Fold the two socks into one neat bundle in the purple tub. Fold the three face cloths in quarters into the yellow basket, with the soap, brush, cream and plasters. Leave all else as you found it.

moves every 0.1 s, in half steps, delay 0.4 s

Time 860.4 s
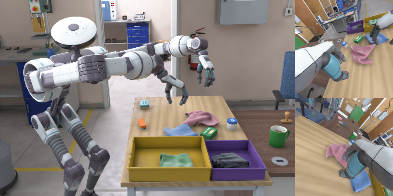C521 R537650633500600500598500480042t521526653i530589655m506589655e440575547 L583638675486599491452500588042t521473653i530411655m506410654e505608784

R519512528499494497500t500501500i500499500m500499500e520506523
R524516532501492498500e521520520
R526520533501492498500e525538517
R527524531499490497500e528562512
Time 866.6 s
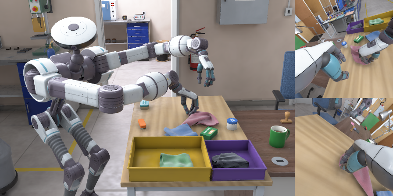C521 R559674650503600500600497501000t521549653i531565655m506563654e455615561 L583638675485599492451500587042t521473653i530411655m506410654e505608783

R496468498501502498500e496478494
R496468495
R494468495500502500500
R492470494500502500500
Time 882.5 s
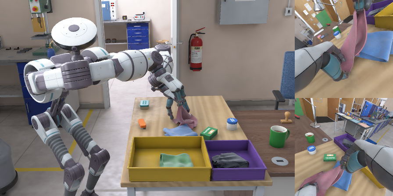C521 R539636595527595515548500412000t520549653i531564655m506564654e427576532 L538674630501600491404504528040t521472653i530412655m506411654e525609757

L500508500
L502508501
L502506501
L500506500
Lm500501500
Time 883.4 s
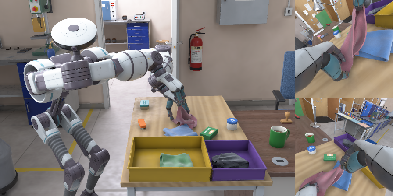C521 R539636595527595515548500412000t520549653i531564655m506564654e427576532 L538676630502600491404504528039t521472653i530412655m506412654e525609757

hold
Lt500499500i500501500m500502500
L503504499t500496500i500505500m500505500
L505506498
L505506498t500496500i500505500m500505500
L505504498t500497500i500505500m500505500
L505506498t500497500i500505500m500505500
Lt500497500i500505500m500505500
L503506499t500496500i500505500m500505500
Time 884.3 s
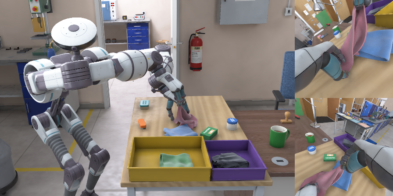C521 R539636595527595515548500412000t520549653i531564655m506564654e427576532 L539676629502600491404504528031t521468653i530417655m506417654e525610757

L505506498t500496500i500505500m500505500
L505506498t500496500i500505500m500505500
L505508498t500496500i500505500m500505500
Lt500496500i500505500m500504500
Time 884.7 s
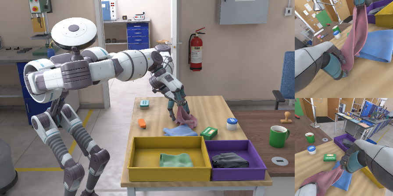C521 R539636595527595515548500412000t520549653i531564655m506564654e427576532 L540676629502600491404504528022t522465653i530423655m506423654e525610757

L504506497t500495500i500505500m500505500
L505506498t500495500i500505500m500504500
L505508498t500495500i500506500m500504500
L504508500t500495500i500506500m500504500
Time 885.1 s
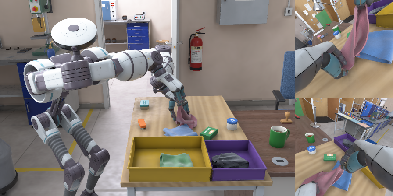C521 R539636595527595515548500412000t520549653i531564655m506564654e427576532 L541676629502600491404504528013t522462653i530428655m506428654e525610756

L505508498t499494500i500506499m500504500
L505508498t499494500m500504500
L505506498t499493499m500504500
L503508499t500492499m500504500
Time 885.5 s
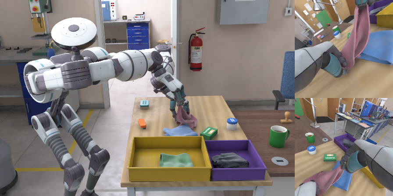C521 R539636595527595515548500412000t520549653i531564655m506564654e427576532 L542676629502600491404504528002t522457654i530435655m506433654e525610756

Lt500492499
Lt500496499i499501500m499500500
L500508500t501485495i499508497m500504498
Lt502475490i499516493m501508496
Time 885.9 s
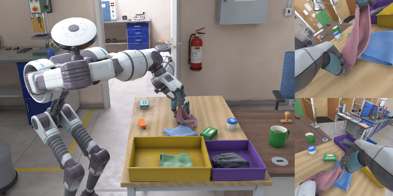C521 R539636595527595515548500412000t520549653i531564655m506564654e427576532 L543676628501600491404504528000t521454654i530438654m506437654e526610756

Lt504468487i499520491m501510495
hold
hold
hold
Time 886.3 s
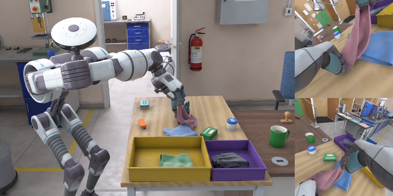C521 R539636595527595515548500412000t520549653i531564655m506564654e427576532 L543676628501600491404504528000t521451654i531439654m506438654e526610756

Lt505472488
L501502503500502500500
R502498501500498500500 L503494504500504500500
R503496504499494502500 L506482505500506500500
R501492507499492502500 L512470508500510500500
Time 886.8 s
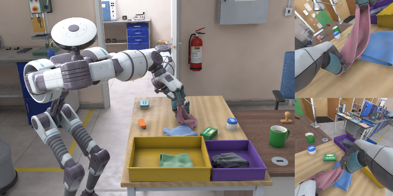C521 R539636595527595515548500412000t520549653i531564655m506564654e427576532 L543676628501600491404504528000t520449653i528438655m505440654e526610756

R500490509499490502500 L515462510498516499500
R500490509498490504500 L520458514497522501500
R502490510498488504500 L521460520497526501500
R501490512498488504500 L524464523497530501500
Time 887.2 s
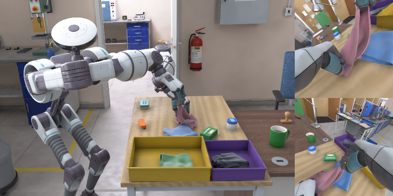C521 R539635596526595515550500413000t520549653i531564655m506564654e426576532 L544674629501600491405504531000t519449653i528438655m505442652e524609759

R501490512498486504500 L526466524497532501500
R501490512496486503500 L526466524497532501500
R502490510496486503500 L527466523497530501500t505472488
R503490513496484503500e498488504 L526466520500530500500
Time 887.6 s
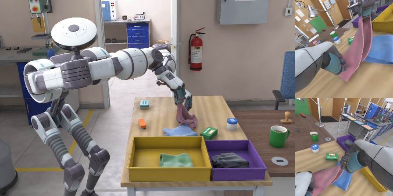C521 R539633598523596516557500418000t520549653i531564655m506564654e426575532 L548666632500599490411505546000t519449653i528438655m505442652e518609767

R503492513496484503500 L527466518501530498500t502500500i502501500m500494502
R502492514495484502500 L528466519501530498500i502498500
R502492514495484502500 L528468519500532500500m500494502
R503490517495482502500 L529468517500532500500t501498500
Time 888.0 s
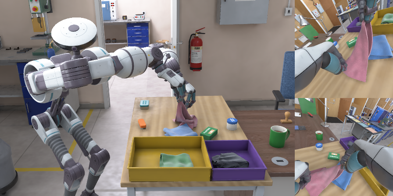C521 R539631600519597516566500425000t520549653i531564655m506564654e426574533 L554658637497599489425505566000t520449653i528438655m505442652e513609774

R502490514495482502500 L530468515500530500500t502494499i500500499m501500500
R501490516495482502500 L530468515501530498500t502495499i500499500
R501490516495482502500 L529468513501532498500t502497499i500497500m501500500
R503492517495482502500 L529468510501532498500t501498499m500499500
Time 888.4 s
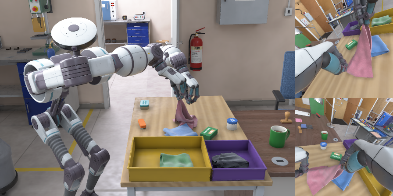C521 R540629603516598514573498432000t520549653i531564655m506564654e426573534 L559652640496599490440505580000t520452654i530438655m505436654e512608776

R503492517495484502500 L529468508500530500500i500496500
R503492517495484502500e503488508 L529470504501530498500i500497500m499500500e518484478
R503492517495482502500 L529470504501530498500t501496499
R501492516495480502500 L529466501501530498500
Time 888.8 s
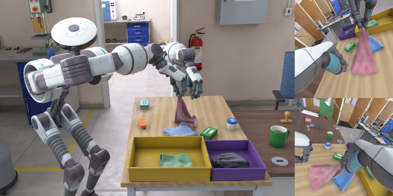C521 R540627607512599511582496443000t520549653i532565655m506563654e427572534 L565644644495600492461506592000t520452654i530439654m507436654e513607775

R501492516495482502500 L526470502501530498500i501497500
R501492516493482501500 L527470500500532496500t502497499i501497500
R500492518493482501500 L529470501500532496500i501497500
R500492518493482501500 L529468501499530497500i500496500
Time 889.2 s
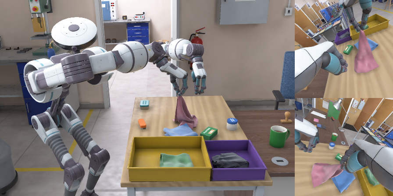C521 R540626610510599509588495452000t521549653i532565655m506563654e428571535 L571639644495600493479506598000t519452654i530439654m506436654e516605770

R503492517493480501500 L527470500499530497500t501496499i500497500
R503492517493480501500 L527470500499530497500i500497500
R501494516495482502500 L527470500502530496500
R501494516496484500500e502492505 L525472499502526496500e520480456
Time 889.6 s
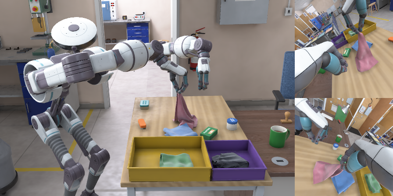C521 R540624613508600504594494466000t521549653i532565655m506563654e428570537 L577631645496600493504507600000t520452654i530439654m506436654e521603763

R501494512496486500500 L521476499501522498500i501497500
R500494509496490500500 L516482499501516498500t501497499i501497500
R501496507498494499500 L510490498501512498500i501496500
L504496500i500496500
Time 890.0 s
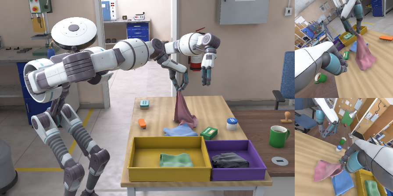C521 R540623616507600501597494477000t521549653i532565655m506563654e429569538 L582626645497600493523507597000t519452654i530439654m506436654e526600755

R500500500500498500500 Li500496500
Li500497500
Lt501496499i500497500
hold
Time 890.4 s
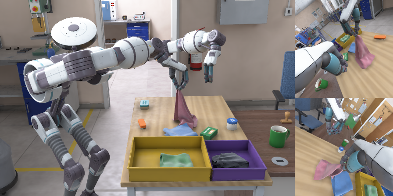C521 R541622618507600499598493484000t521549653i532565655m506563654e429569538 L585623645497600494534507594000t519452653i531439654m506436654e528599751

Li501496500
Li501496500
Lt501497499i501496500
Li500496500
Li500496500
Li500496500m500501500
Lt501496499i501497500
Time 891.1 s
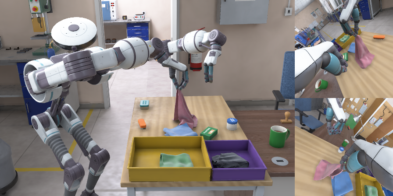C521 R540622618507600499598493484000t521549653i532565655m506563654e429569538 L585623645497600494534507594000t519452653i531439654m506437654e528599751

Li501496500
Lt501497499i501496500
Li500496500
Li500496500
Li500496500
Li501496500
Li501496500
Li501496500
Li500496500
Li500496500
Li500496500
Li501496500
Li501496500
Li501496500
Li500496500
Li500496500
Li500496500
Li500496500
Li501496500
Li501496500
Li501496500
Li500496500
Li500496500
Li500496500
Li501496500
Li501496500
Li501496500
Li500496500
Li500496500
Li500496500
Li501496500
Li501496500
Li501496500
R498502499502504501500 L494504504500496500500t501503500i500496500m500494501
R497504496502506501500 L487512507500490500500t501515501i502480502m500483501
R497506492504510500500 L479518514501482503500t501520500i502473502m500478500
R495508488507512499500 L475524519501478503500t501521500i500475501
R494512486509516500500 L467528521503474504500t500512499i499482499m500487499
R493512483509516500500 L462532521503470504500i498493499
R493514483509518500500 L460532518503468504500t501501500
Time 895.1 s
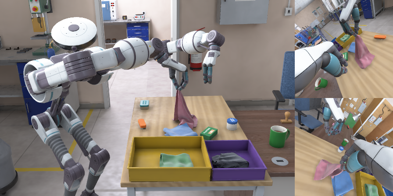C521 R540623617507600501597494479000t521549653i532565655m506563654e429569538 L582626646497600494525506597028t520467654i532419656m505419655e526600755

R493514483509518500500 L461534516503466504500i499501499
R492514485509518500500e493504492 L459532510501466503500
R493512483507518499500e494500495 L461530507499468502500
R493510483507518499500e493504492 L459528501500468500500t500499500
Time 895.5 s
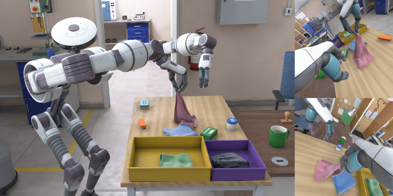C521 R539625614508600506595495468000t521549653i532565655m506563654e428571535 L575631650496600496507505600046t520475653i531408656m505410654e519603766

R493512483507518499500e493504492 L459528501500468500500
R493514483507518499500 L459528501500468500500
R493512483505520498500 L461528502499468502500
R493512483507520499500 L460528500498468499500
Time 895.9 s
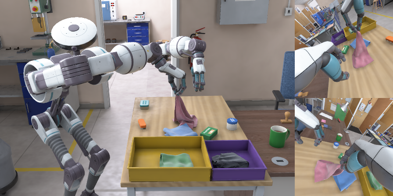C521 R537628611509599511590497456000t521550653i531564655m506563654e426572533 L567637652496600496483503598045t521475653i530409655m505409654e512606775

R493512483507518499500 L462528501500466500500
R494512481505518498500 L460528500500466500500
R494512481505518498500 L460530500500468500500
R495514484506518496500 L460532495499468497500
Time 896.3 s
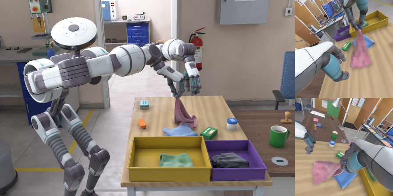C521 R536630608512598515583498444000t521550653i531564655m506563654e425574532 L559643652497600495461503592045t521475653i530409655m505409654e507608781

R495514484505516496500 L460534491501468498500
R496514482505516496500e494502495 L458536481501468498500
R496514482505518496500 L459534475499468497500
R495512484505516496500 L463532472499470497500
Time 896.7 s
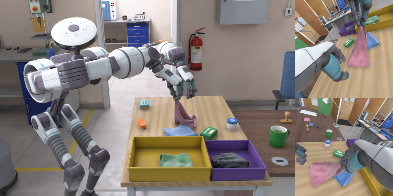C521 R535633604516597518575500434000t520550653i531564655m506563654e424576530 L551649652498600494440504580045t521475653i530409655m505409654e503610785

R496512487505514496500 L469528473499474497500
R497510487504512497500 L474524476501480498500
R500508491501508498500 L481518484501484498500
R500504496500504500500 L488510492500490500500
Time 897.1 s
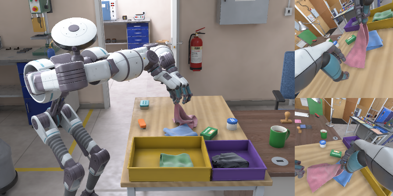C521 R534636600522596519566500425000t520550653i531564654m506564654e422577528 L542657647501600494422505563045t521475653i530409655m505409654e506610782

R500502500500502500500 L496504498
hold
hold
hold
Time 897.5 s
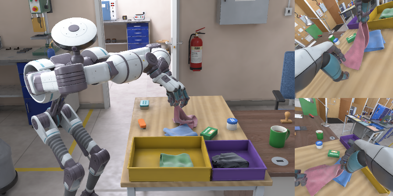C521 R534637599524595519563500422000t520550653i531564654m506564654e422578528 L539660644503600494416506554045t521475653i530409655m505409654e510610778

L500502491502502501500t500499500i500501500m500501500
L499506484t500498500i500502500m501500500e517492484
L499512475502504501500t501494499i500505499m500501500e522490475
L499516470501504498500t500499500i500501500m500500501
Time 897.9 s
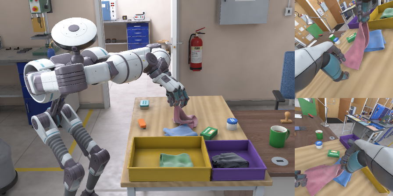C521 R534637599524595519562500422000t520550653i531564654m506564654e422579528 L539660644503600494416506554045t521475653i530409655m505409654e510610778

L499522466503504499500t500501500i500499500m500501500
L499526466503504499500
L500528469502506501500
L500530473
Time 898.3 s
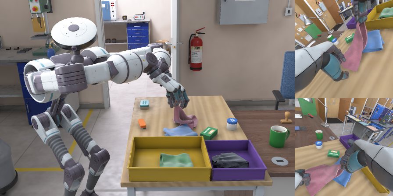C521 R534637599524595519562500422000t520550653i531564654m506564654e422579528 L539662639502600495418505557039t522471653i530413654m506410654e514608773

L503532481500502500500
L503530486
L505526491
L504520493
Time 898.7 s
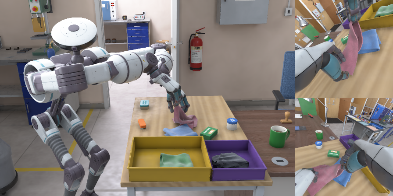C521 R534637599524595519562500422000t520550653i531564654m506564654e422578528 L539669632502600497420503559042t521473653i530411655m506411654e519609767

hold
L501504498
hold
Lm500500501
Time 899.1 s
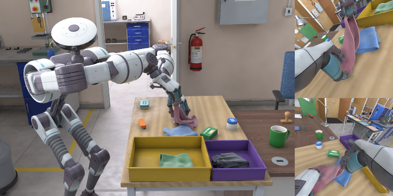C521 R534637599524595519562500422000t520550653i531564654m506564654e422578528 L539673631502600497420504559042t521473653i530411655m506411654e521610764

hold
L500502500
L500506500
L500508500
L500508500m500499500
L500508500
hold
